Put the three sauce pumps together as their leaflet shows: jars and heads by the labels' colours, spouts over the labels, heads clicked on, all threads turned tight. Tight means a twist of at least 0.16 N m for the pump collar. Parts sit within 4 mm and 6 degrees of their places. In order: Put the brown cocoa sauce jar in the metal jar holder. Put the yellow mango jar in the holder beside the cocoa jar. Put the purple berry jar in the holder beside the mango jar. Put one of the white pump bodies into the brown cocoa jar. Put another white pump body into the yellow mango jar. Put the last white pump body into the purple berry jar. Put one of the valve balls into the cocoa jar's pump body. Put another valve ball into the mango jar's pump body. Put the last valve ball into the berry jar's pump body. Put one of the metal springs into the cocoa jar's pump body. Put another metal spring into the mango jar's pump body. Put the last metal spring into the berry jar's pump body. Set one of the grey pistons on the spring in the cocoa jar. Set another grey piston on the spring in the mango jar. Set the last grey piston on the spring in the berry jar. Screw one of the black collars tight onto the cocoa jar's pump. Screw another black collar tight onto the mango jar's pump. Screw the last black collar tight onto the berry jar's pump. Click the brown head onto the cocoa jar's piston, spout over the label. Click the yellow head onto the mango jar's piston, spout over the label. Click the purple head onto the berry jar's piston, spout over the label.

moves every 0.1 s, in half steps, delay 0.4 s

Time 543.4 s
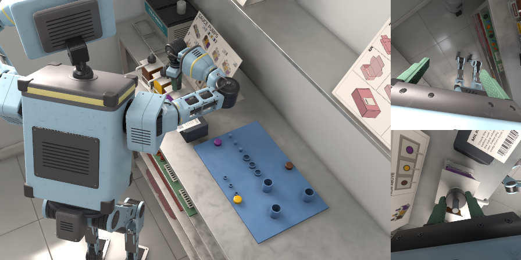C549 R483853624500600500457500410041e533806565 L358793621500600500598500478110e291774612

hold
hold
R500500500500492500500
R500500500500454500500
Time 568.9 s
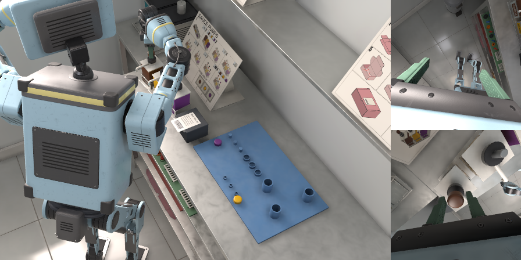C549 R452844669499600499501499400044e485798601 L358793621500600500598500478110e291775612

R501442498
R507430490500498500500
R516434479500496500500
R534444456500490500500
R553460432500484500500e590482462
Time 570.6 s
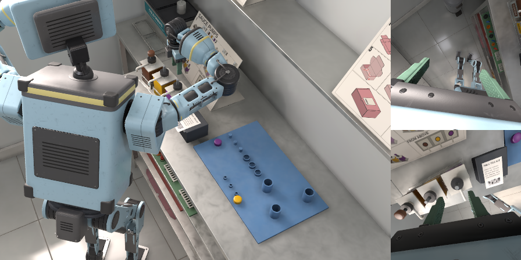C549 R485829622500600500538501407052e531792568 L358793621500600500598500478110e291775612

R555516402498480499500
R555516402497480501500
R552516403499478502500
R551516402500478500500
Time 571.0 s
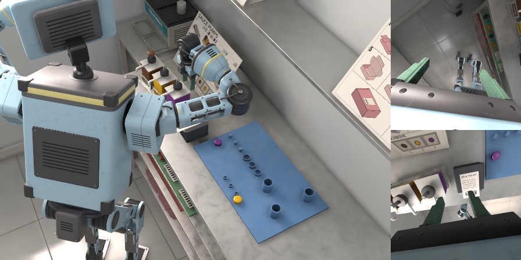C549 R498833601499600500552501415052e543795545 L358793621500600500598500478110e291775612

R552514400498480499500
R549514401498480499500
R549516401499478502500e455504369
R549516401499478502500e444512371
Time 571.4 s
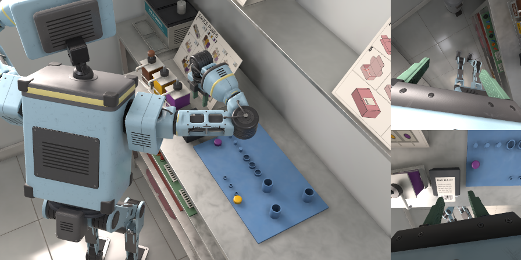C549 R510836580499600500565500424052e546796517 L358793621500600500598500478110e291775612

R547518399500480500500
R545520400498480499500
R545522400498478499500e418506400
R546526401500478500500e414512412
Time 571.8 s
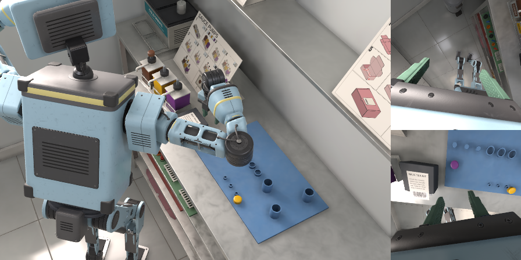C549 R521840558499600500576501435052e540796487 L358793621500600500598500478110e291774612

R544530402500480500500e414512424
R541534402498480499500e420508440
R538542403498480499500e424510452
R535544411500482500500e433506463
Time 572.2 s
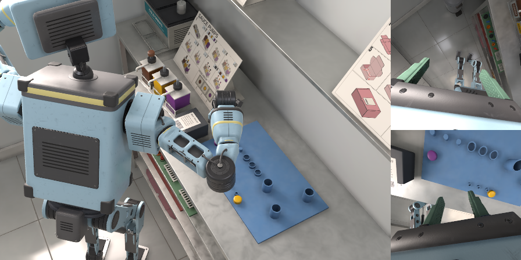C549 R531845536500600500586500448052e523797463 L358794621500600500598500478110e291774612

R525536437500486500500e458478477
R514524464498492499500e482438491
R508520477498494499500e499394509
R507520478500496500500e504382519
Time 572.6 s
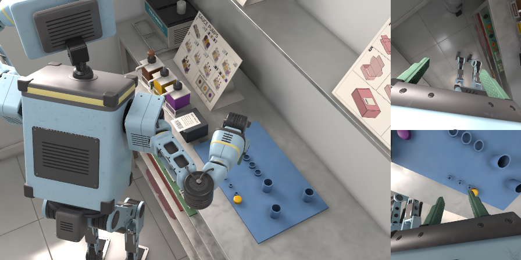C549 R540853515499600500592501461052e505800449 L358794621500600500598500478110e291774612

R507518478500496500500e504414519
R507518478500496500500e501452513
R508518477500496500500e498472506
R511538469500494500500e502494501
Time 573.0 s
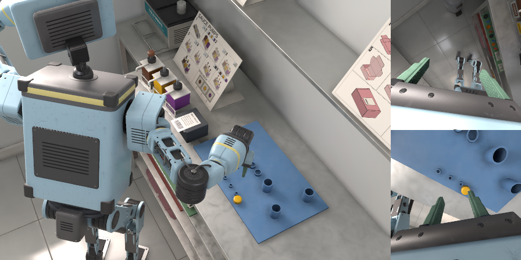C549 R543859506500600499595500468052e500787446 L358794621500600500598500478110e291774612

R513568458500492500500e516500508
R512578464500492500500e530494520
R506564480e535490523
R502540494e527492518
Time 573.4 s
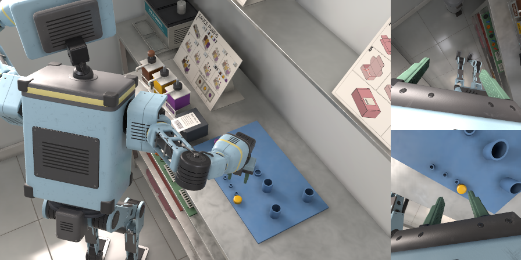C549 R545863501500600499596500471052e501774450 L358793621500600500598500478110e291774612

R499516497e512496508
Re502498501
hold
hold
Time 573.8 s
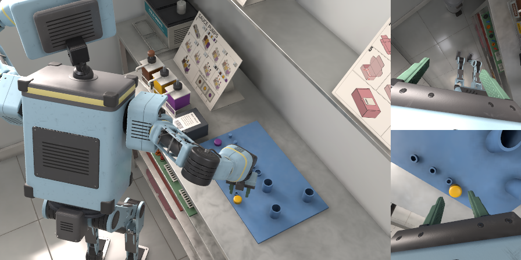C549 R548878495500600499597500475052e506773453 L359793621500600500598500478110e291774612

R500514500502498501500e509498508
R500534500e526498519
R502542501501498498500e532504521
R502538501501498498500
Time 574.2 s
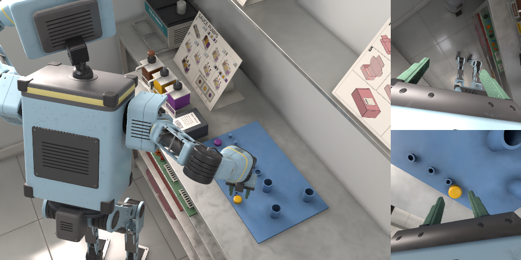C549 R548879495500600499597500474052e508773454 L358793621500600500598500478110e291774612

R500526500
hold
hold
R500500500500500500460
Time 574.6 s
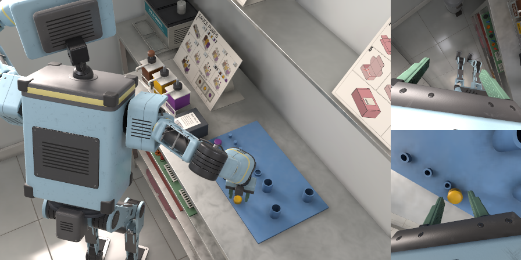C549 R548886495500600500597500476052e512773458 L359793621500600500598500478110e291774612

R500500500500500500460
R500500500500500500460
R500500500500500500466
hold
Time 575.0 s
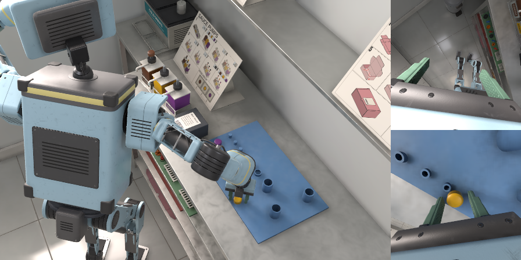C549 R548888495500600501597500476051e514775458 L358793621500600500598500478110e291774612

hold
R499472504
R497442512
R488428533e474464495
R481428557e484470502
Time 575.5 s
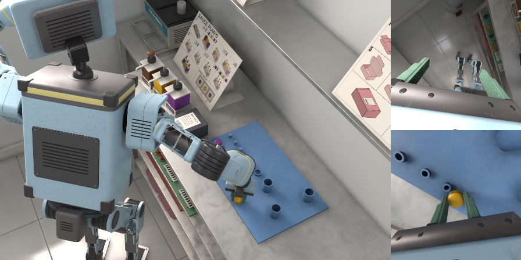C549 R548888495500600501597500476033e514775458 L358793621500600500598500478110e291774612

R475436577e499476512
R470448588e514484519
R466458595e527494525
R465464597e538502530
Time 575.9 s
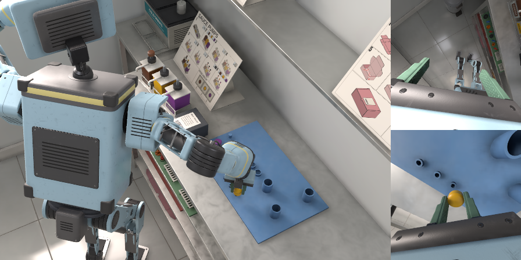C549 R546876500500600500597500476033e510769458 L358793621500600500598500478110e291774612

R464468598
R461472599
R459474598
R459474598502502501500
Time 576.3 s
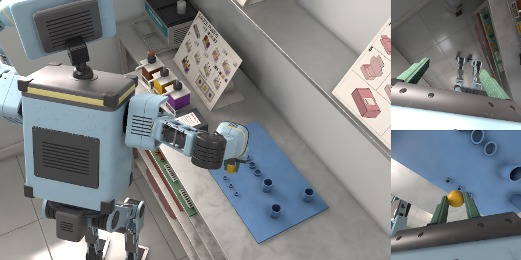C549 R539865520500600500597500476033e513765462 L358793621500600500598500478110e291774612

R458474597
R458474597e562556573
R458474597500500500500e563570583
R455474597
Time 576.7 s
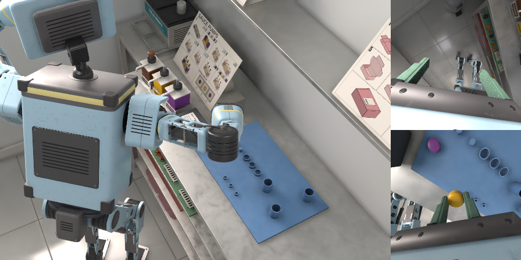C549 R530858541500600500597500476033e524768471 L358793621500600500598500478110e291774612

R453474596
R451474595
R450474594
R450474594
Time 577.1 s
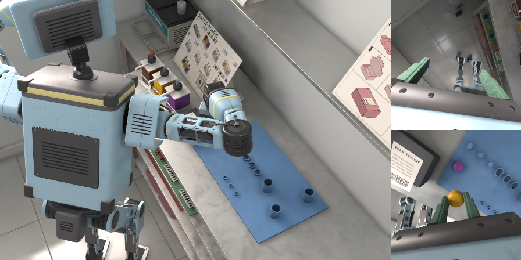C549 R519851565500600500597500476033e540784492 L359793621500600500598500478110e291774612

R447474594
R445474593e481554641
R446474592e474518629
R445474591e470488617
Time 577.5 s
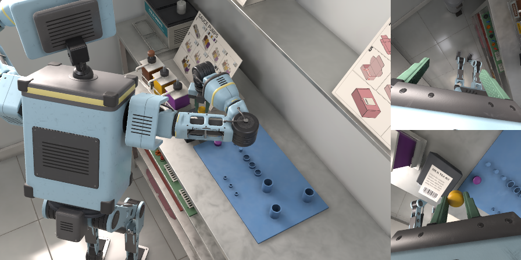C549 R509846583500600500597500475033e546799512 L359793621500600500598500478110e291774612

R443474589501500498500e468466606
R443474589e461456599
R441474588e458448589
R441476588e451442585
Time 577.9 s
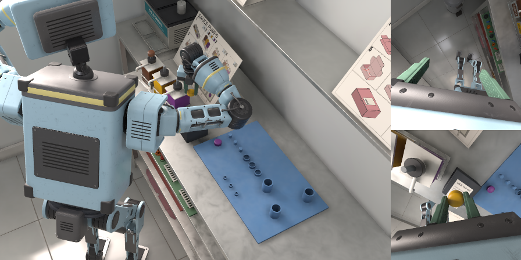C549 R496840605500600500597500475033e541810548 L358793621500600500598500478110e291774612

R441480588e444446581
R440482587e438454576
R441492581
R447504573
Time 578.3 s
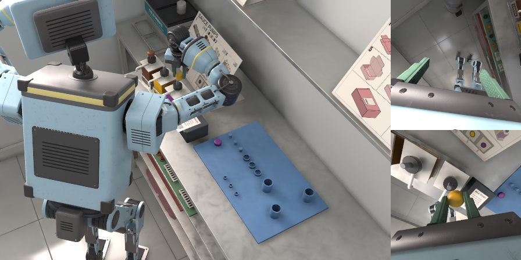C549 R485834622500600500597500475033e534802564 L359793621500600500598500478110e291774612

R460520553500502500500
R478530529
R492522512502500501500
hold
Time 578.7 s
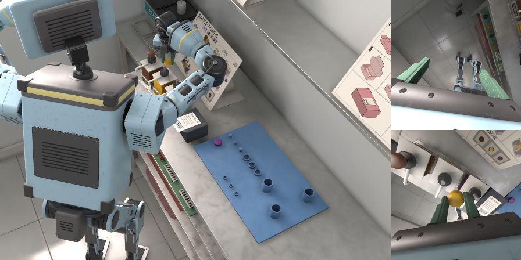C549 R471831640500600499597500475033e520792581 L358793621500600500598500478110e291774612

R500502500
hold
hold
hold
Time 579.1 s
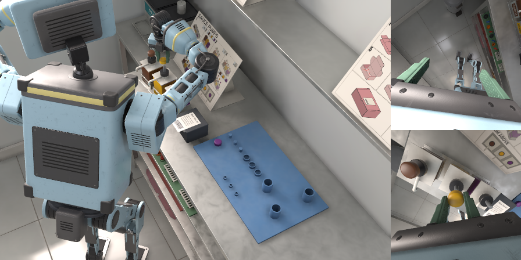C549 R467835646500600500597500474033e513794587 L358793621500600500598500478110e291774612

R503510499
R504522501
R504528501
R502526501
R500524500
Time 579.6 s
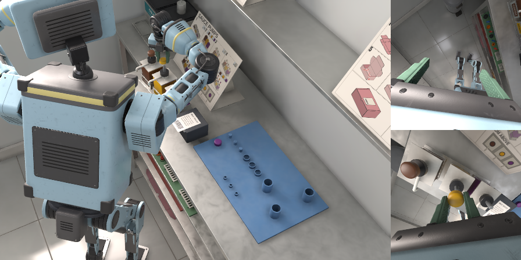C549 R467836646500600500597500475033e513794587 L358793621500600500598500478110e291774612

R498524499
R500526500
R500530500
R501528498
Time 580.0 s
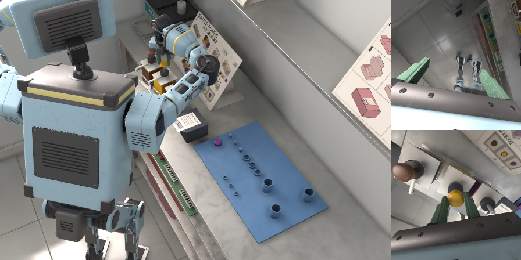C549 R468841647500600500597500474033e514797586 L358793621500600500598500478110e291774612

hold
hold
R501510498
R501502498499500502512
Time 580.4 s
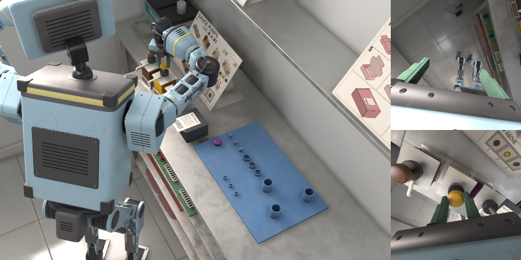C549 R468844647500600500597500474033e514799586 L358793620500600500598500478110e291774612

R500500500
R500496500500500500500
hold
hold
hold
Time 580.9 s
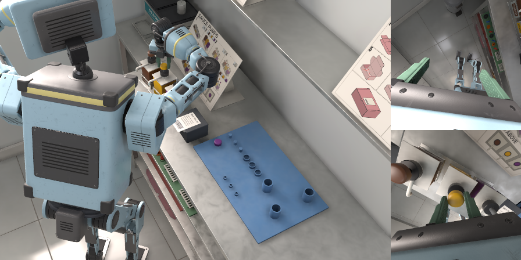C549 R468845647499600500597501474043e514799586 L358794621500600500598500478110e291774612

hold
R499474502
R500448500
R504436493
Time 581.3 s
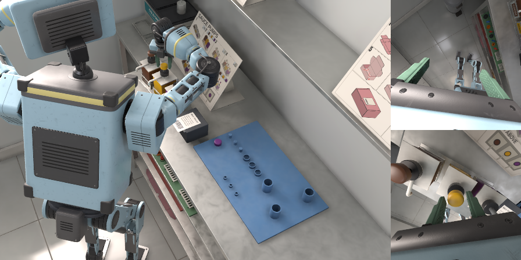C549 R468844647499600500597501474045e514799586 L358793621500600500598500478110e291774612

R514440483
R532456463
R546476444
R558498428
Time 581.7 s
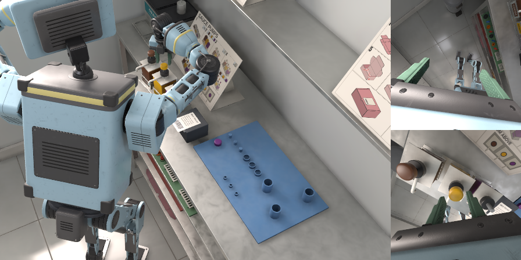C549 R468837646499600500597501475045e514796586 L358793621500600500598500478110e291774612

R562514421498500499507
R563526419e564512418
R563532419e557510413
R562534421
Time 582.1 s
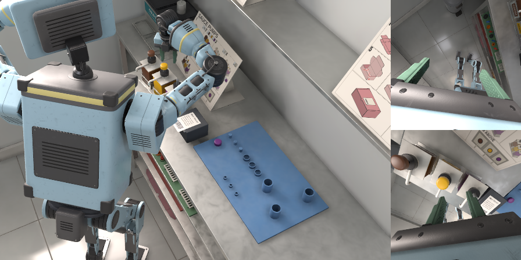C549 R475829637499600501597501475045e521792580 L358793621500600500598500478110e291774612

R561536423
R562540421
R562538421499500502500
R562538421
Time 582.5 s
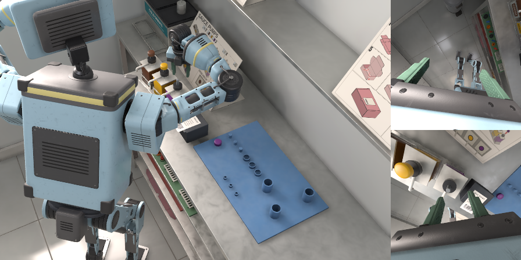C549 R490834619500600500597500475052e535795563 L358793621500600500598500478110e291774612

R561538423
R561538423
R561540423
R560546424
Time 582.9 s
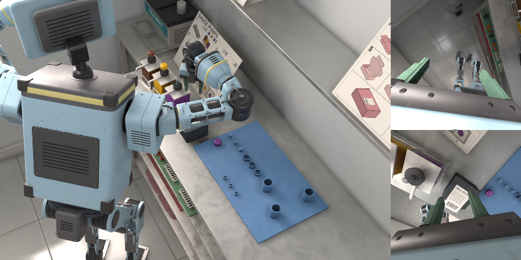C549 R503843602500600500597500475052e544798541 L358793621500600500598500478110e291774612

R556552427
R554558433
R548566438e486494431
R535572454e489500459
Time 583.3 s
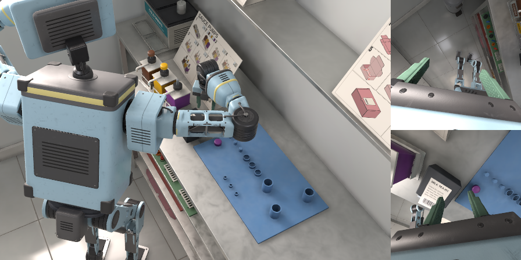C549 R519853583500600500597500474052e546798512 L358793621500600500598500478110e291774612

R520574473e497504483
R508566488
R502552497
R500530500
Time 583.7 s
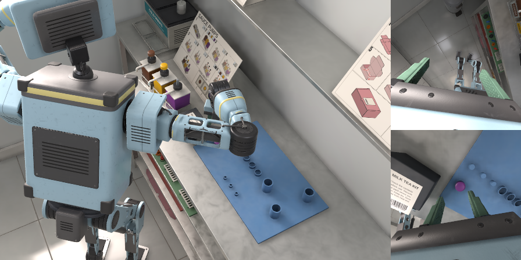C549 R528866571500600500597500474052e544796499 L358794621500600500598500478110e291774612

hold
hold
hold
R500520500500498500500
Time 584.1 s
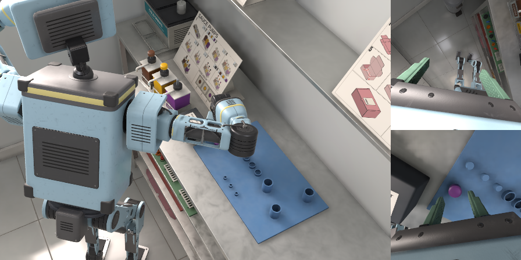C549 R530879569500600500597500474052e543797498 L358793621500600500598500478110e291774612

R502540501500496500500
R502542501
R500534500
R498520499
R500506500
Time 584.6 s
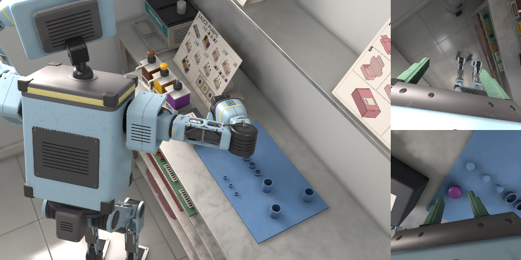C549 R530881569500600500597500475052e544797500 L358793621500600500598500478110e291774612

hold
R500498500500500500460
R500500500500500500460
R500500500500500500460
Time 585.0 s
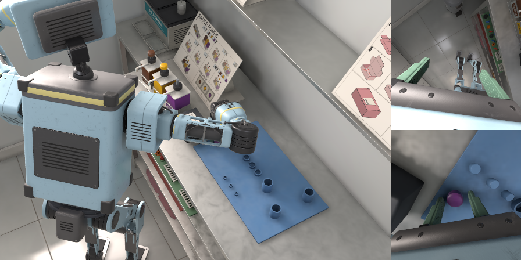C549 R530888570500600500597500476052e544799503 L358793621500600500598500478110e291774612

R500500500500500500467
hold
hold
R499474502
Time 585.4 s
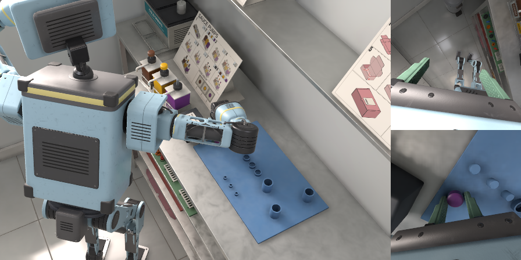C549 R530888570500600500597500476034e544799503 L358793621500600500598500478110e291774612

R497444505
R488422514
R481412526
R471412536
R462418547
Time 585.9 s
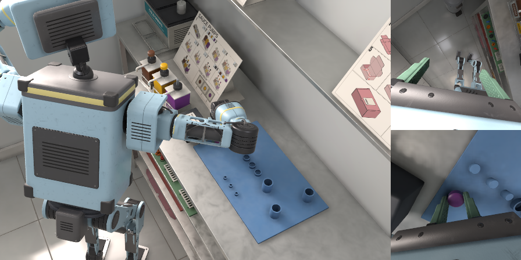C549 R530886570500600500597500476033e544798502 L359793621500600500598500478110e291774612

R455426557
R450434561
R445440564
R443444568500502500500e505500594
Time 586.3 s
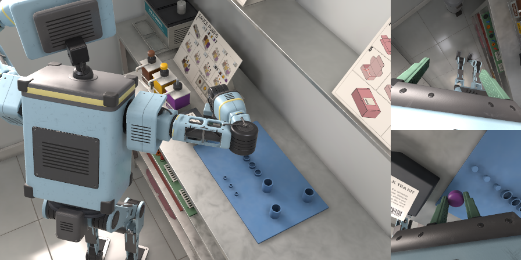C549 R526868574500600500597500476033e544797502 L358793621500600500598500478110e291774612

R442448569
R442450569
R439454570
R438456572
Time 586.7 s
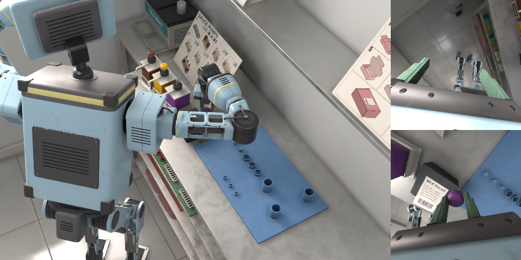C549 R515852587500600500597500476033e546799517 L358793621500600500598500478110e291774612

R438458572
R440462573501502498500
R443474568e461482584
R449490559
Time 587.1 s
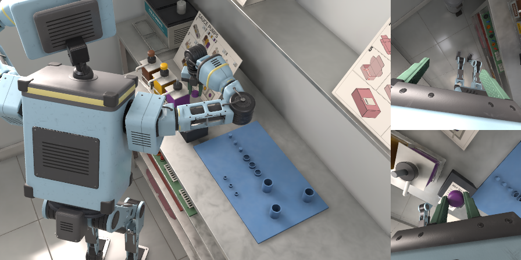C549 R502841602500600500597500475033e544798539 L358793621500600500598500478110e291774612

R465508542
R481522521
R494516508
hold
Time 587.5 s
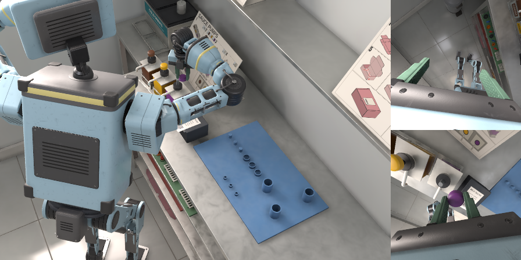C549 R488833618500600499597500475033e536795560 L358793621500600500598500478110e291774612

hold
hold
R502510501499500502500
R503522502
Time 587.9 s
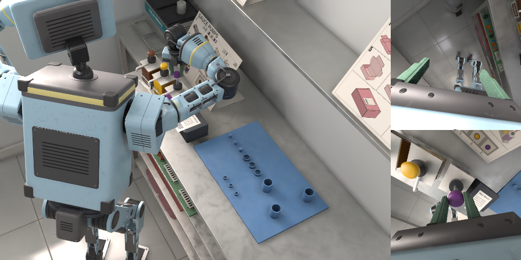C549 R483836624500600500597500475033e532795567 L359793621500600500598500478110e291774612

R502526501
R500524500
R500524500
R500526500
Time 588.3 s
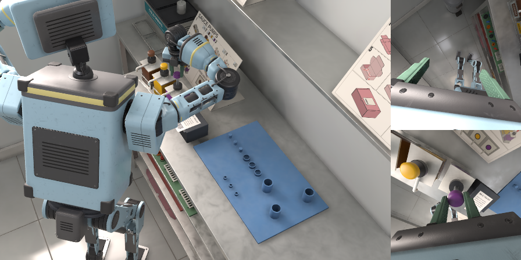C549 R483837624500600499597500475033e532796567 L358793621500600500598500478110e291774612

R500526500
R501530498
R501528498
hold
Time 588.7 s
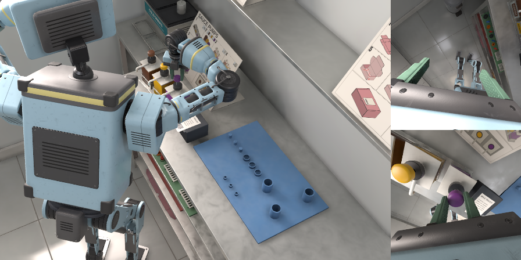C549 R484842624500600500597500475033e533798566 L358793621500600500598500478110e291774612

hold
R501510498
R501502498497500501511
R500500500
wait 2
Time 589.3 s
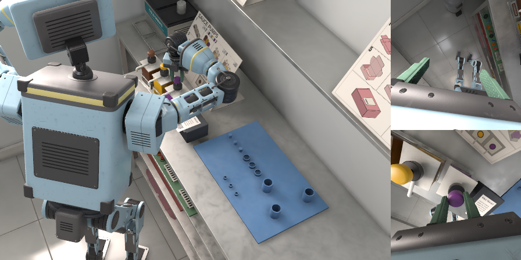C549 R484844624500600500597500474033e533800566 L358793620500600500598500478110e291774612

hold
hold
R500476500
R500450500
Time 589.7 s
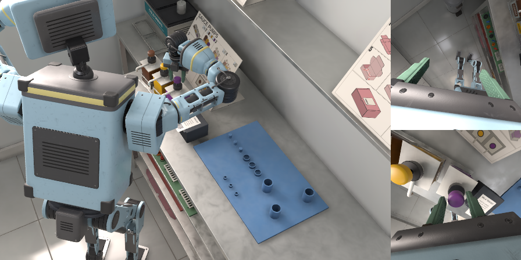C549 R484844624499600499597500474044e533800566 L358793621500600500598500478110e291774612

R498432492
R496428481
R492430458e508464484
R487438436e513462473
